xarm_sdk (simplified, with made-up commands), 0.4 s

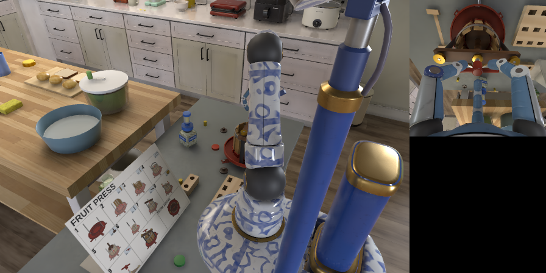R 250 -459 1046, 11 0 -99, 44 89 5, 44, tips 0 -30 147, 26 15 146, -26 15 147. Base. Camera -65 553 1703, 38 -70 -61, -88 -48 -1
arm.set_servo_cartesian([250.3, -458.8, 1046.3, 177.1, 5.5, 153.3])
arm.set_gripper_position(265)
arm.move_thumb(0.0, -29.9, 146.6)
arm.move_index(26.2, 14.7, 146.2)
arm.move_middle(-26.2, 15.3, 146.6)
base.move(0.0, 0.0, 0.0)

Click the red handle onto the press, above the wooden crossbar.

arm.set_servo_cartesian([229.2, -409.2, 1099.8, 177.1, 5.4, 153.4])
arm.move_thumb(0.0, -30.0, 146.6)
arm.move_index(26.4, 14.6, 146.1)
arm.move_middle(-26.7, 15.2, 146.6)
base.move(0.0, 0.1, 0.0)
